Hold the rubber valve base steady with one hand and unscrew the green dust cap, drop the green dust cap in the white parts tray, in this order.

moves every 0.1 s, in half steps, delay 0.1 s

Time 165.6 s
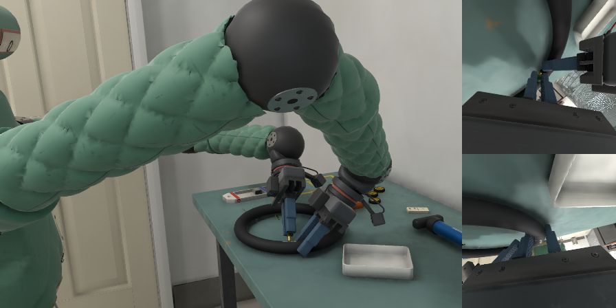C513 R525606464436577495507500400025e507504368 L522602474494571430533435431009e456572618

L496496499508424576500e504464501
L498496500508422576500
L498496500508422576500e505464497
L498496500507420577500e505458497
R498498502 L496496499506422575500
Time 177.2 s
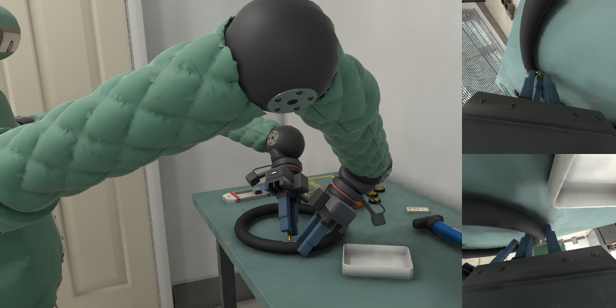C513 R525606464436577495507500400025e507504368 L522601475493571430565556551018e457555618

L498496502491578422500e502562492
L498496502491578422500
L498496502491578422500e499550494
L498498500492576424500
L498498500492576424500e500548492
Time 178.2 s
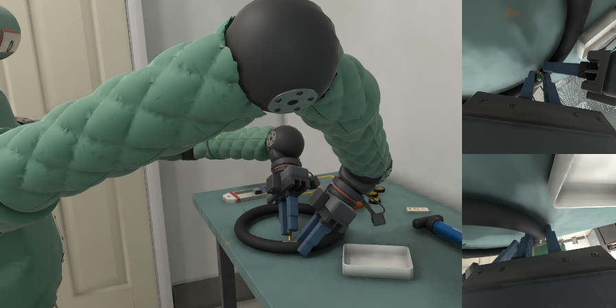C513 R525606464436577495507500400025e507504368 L522601475494571430534436432018e456580616

L498496500491578422500e499540487
L496498501491570430500
L496496501495542458500
hold
L498496500500502498500
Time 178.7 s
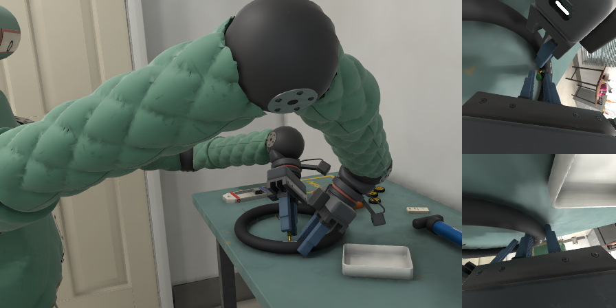C513 R525606464436577495507500400025e507504368 L522601475493570429451436441018e455588614

hold
hold
L500496502500500500482
hold
hold
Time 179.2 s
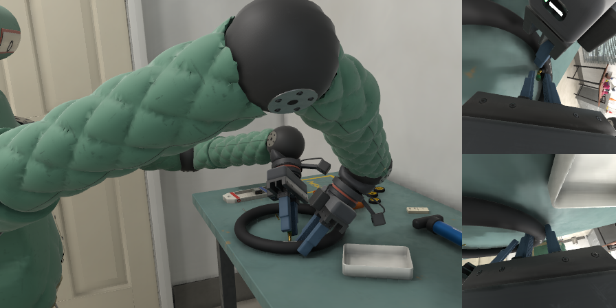C513 R525606464436577495507500400025e507504368 L522601474493571430449437441018e455588614

hold
L496498501501492506500
L496498501502464535500e502490502
L496496501506436563500
L498496500508426574500
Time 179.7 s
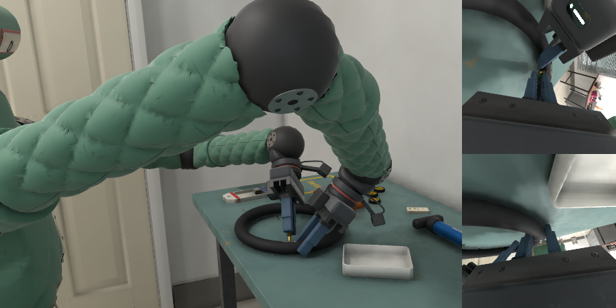C513 R525606464436577495507500400025e507504368 L522601475494571430473431433009e455586615

L498496500508422576500e506472501
L496496501507422577500
L496496501507422577500e503472505
L496496501507422577500
L498496500508422576500e506466501
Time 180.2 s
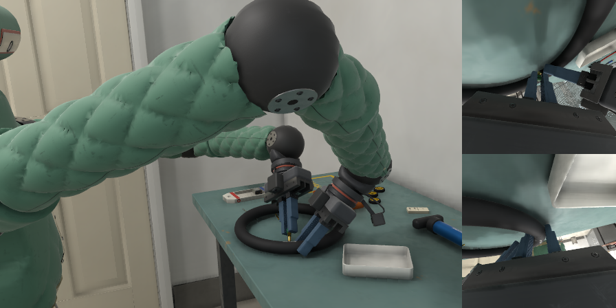C513 R525606464436577495508500400025e507504368 L522601475494572430569453445009e456577617

L498496500508424576500
L498496502508422576500e504466501
L496496501508422576500
L496496499506422575500e504464499
L498496500508422576500
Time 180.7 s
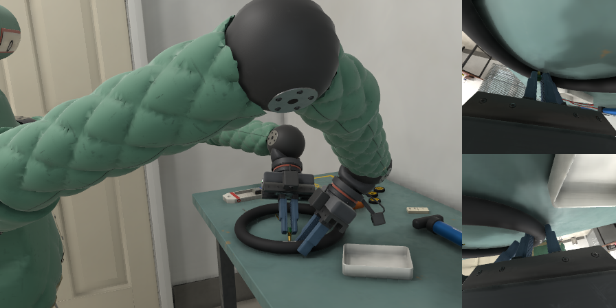C513 R525606464436577495508500400025e507504368 L522601475493572431597520511009e457565618

L498496500508422576500e505460497
L498496500508422576500
Re510512512 L498496502508422576500e505456495
L498496502508422576500
L498494502508422576500e504448491
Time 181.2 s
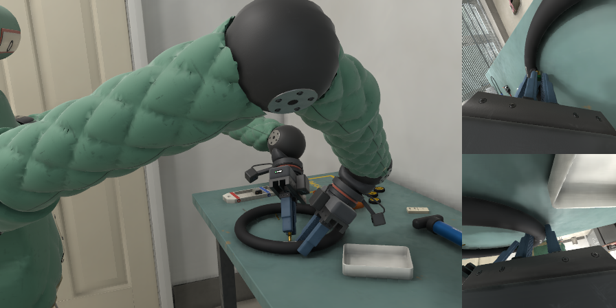C513 R525606464436577495507500400025e507504368 L522601475492572431530568567009e457551618

L498494502508422576500
L498494502507422577500
L498494502507422577500e503448486
L497494503508422576500
L497494503510422576500e503438478
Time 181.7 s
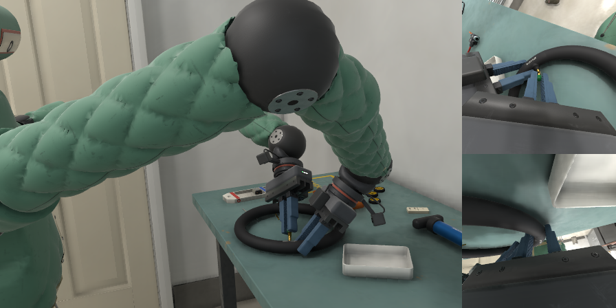C513 R525606465436577495507500400025e507504368 L522601475492571430434549557009e457534616

L497494503509420578500
L497494503508422576500e502440474
L497494503507428569500
L497494503503458540500
hold
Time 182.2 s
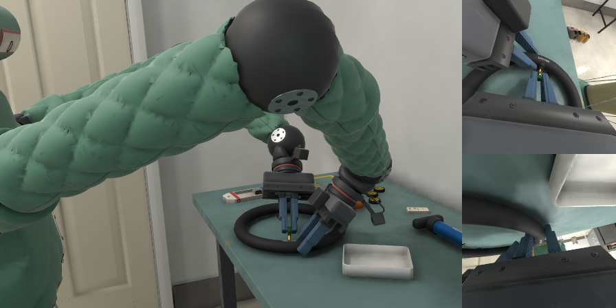C513 R525606465436577495507500400025e507504368 L522601475493571430401486496009e457514609

hold
hold
L498494502500502500514
L498494502500502500509
hold
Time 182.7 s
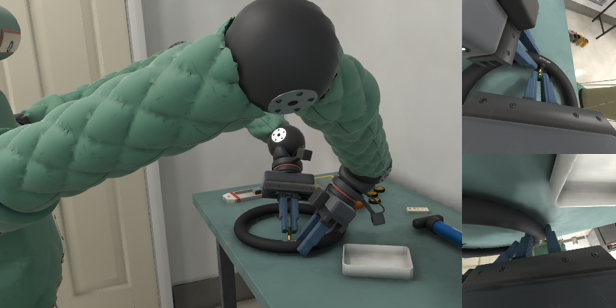C513 R525606465436577496507500400025e507504368 L522601475492570429402483494015e457513608

hold
L498498502498508491500
L498498502496536462500
L496498499494564435500e510570519
L498498500492574426500
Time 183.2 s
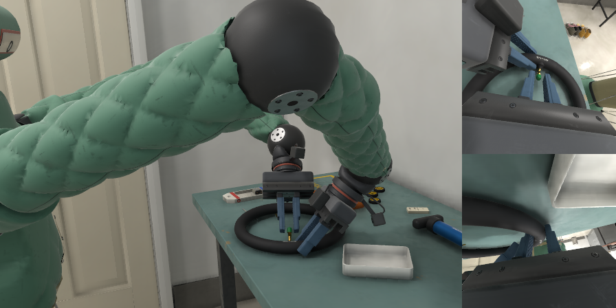C513 R525606464436577495507500400025e507504368 L522601475493571430401502513018e457517610

L498498500490578424500e507588524
L498500502491578422500
L498498500492578424500
L496498499492576424500e506580510
L496498499491578422500
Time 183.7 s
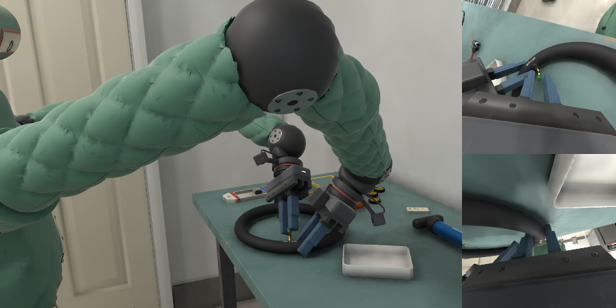C513 R525606464436577495507500400025e507504367 L522601475492571430459561567018e457536616

L498498502490578424500e503572505
L498500502492578424500
L498498500491578422500
Re511510513 L498496500490576424500e502568498
L498498500492576424500
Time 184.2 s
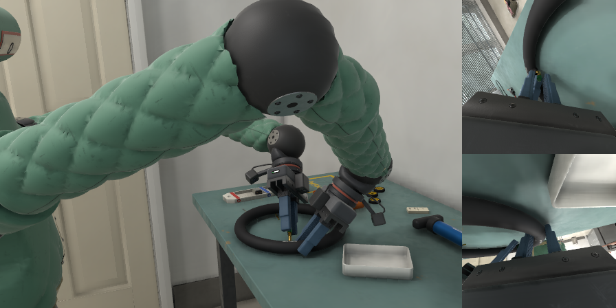C513 R525606464436577495507500400025e507505367 L522601475493571430558560555018e457554618

L498498500492576424500e504554493
L498500500491578422500
L498496502492576424500
L498496502492576424500e500554492
L498496500490578424500
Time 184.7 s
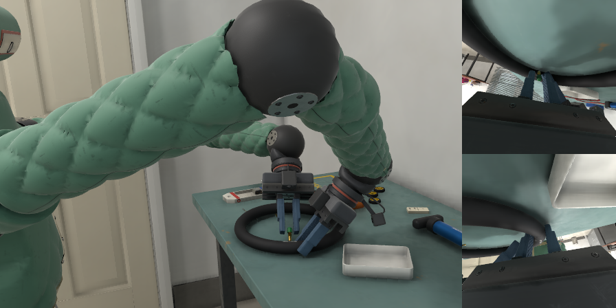C513 R525606464436577495507500400025e507505367 L522601475494572430598493483018e456570618

L498498500491580422500e500548490
L498498500492576424500
L498496502491576422500e498544491
L496498501490576424500
L498496502491578422500e498542489
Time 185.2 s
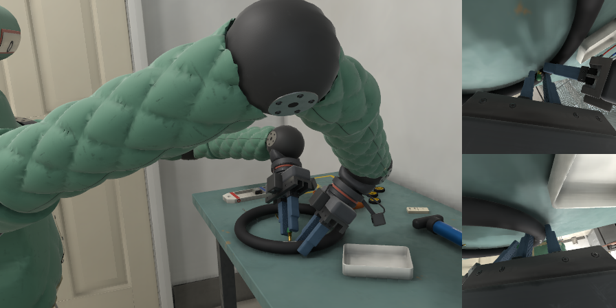C513 R525606464436577495507500400025e507505367 L522601475494571430544439434018e456579617

L498498500493578423500
L498498500493578423500
L498496500491570430500e501534486
L498496502495540460500
L498496502499512487500
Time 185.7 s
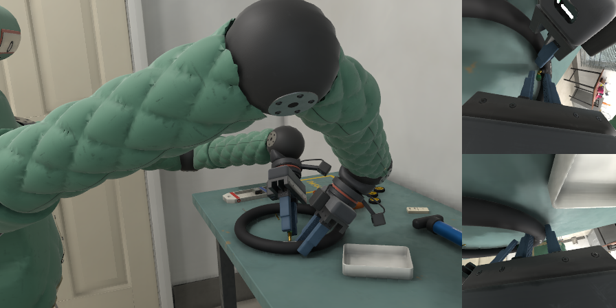C513 R525606464436577495507500400025e507505367 L522601475493571429452436440018e455588614

hold
hold
L498498500500500500482
hold
L498496502
hold
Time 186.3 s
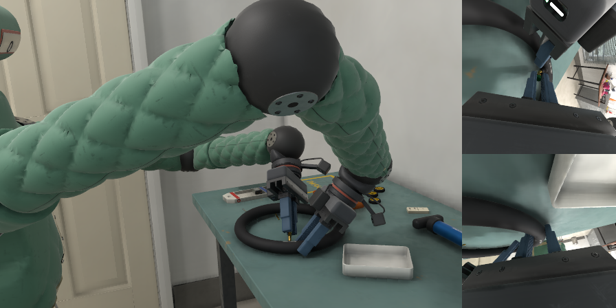C513 R525606464436577495507500400025e507505367 L522601475493571430450437441009e455588614

L498496502501492506500
L498496502502464535500
L498496502506436563500
L498496502508426574500e503474507
L496496501508422576500
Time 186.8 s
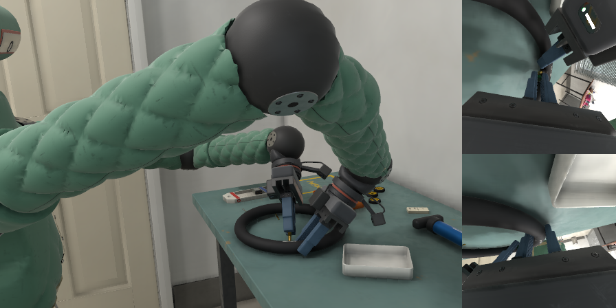C513 R525606464436577495507500400025e507505367 L522601475494571430483430431009e455586615

L496496501508422576500e503472505
L496496501507422577500
L498494502507422577500e506468501
L498496502507422577500
L498494502507422577500e503468503
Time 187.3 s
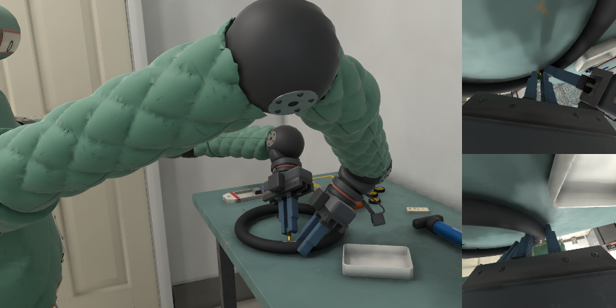C513 R525606464436576495508500400025e507505367 L522601475494572431576458450009e456575617

L498496502507420577500
L498496502506422575500e504464501
L498496502506424575500
L498494502508422576500
L496496501508422576500e505458497
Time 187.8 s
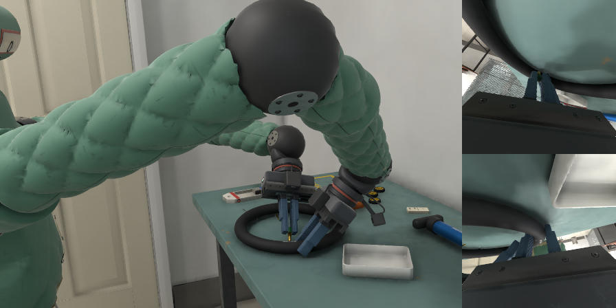C513 R525606464436577495507500400025e507505367 L522601475493571430594528519009e457564618

L496496501509420578500
L498494502508422576500
L498494502508422576500e506460491
L498494502508422576500e504450493
L498494502507422577500
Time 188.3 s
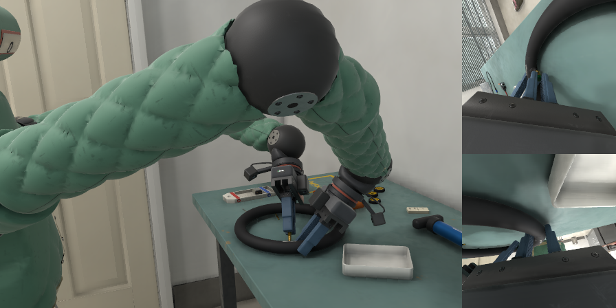C513 R525606464436577495507500400025e507505367 L522601475492571430510570571009e457546618

L497494503508422576500e505454487
L497494503507422577500e503444486
L497494503508424576500
L497492503508422576500
L497492503508422576500e503440476
